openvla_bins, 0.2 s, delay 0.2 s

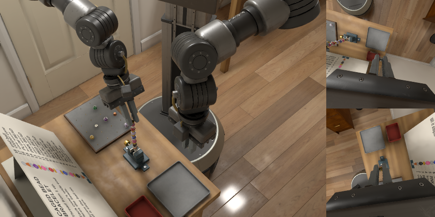R -88 32 1040, 25 82 51, -79 48 -38, 11. L 65 94 911, 0 63 78, 67 58 -46, 11. Base. Camera 1045, 0 -63 -78

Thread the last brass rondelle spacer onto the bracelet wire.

128 128 128 128 128 128 55 128 128 128 128 128 128 1 128 128 128
